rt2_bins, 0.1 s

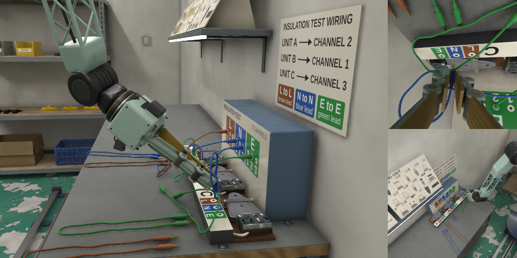R 751 457 107, 74 -26 -62, 33 94 -1, 10. Base. Camera 618 -261 404, 14 96 -24, 99 -14 1

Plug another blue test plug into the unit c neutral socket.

0 129 128 125 129 127 128 247 128 128 128
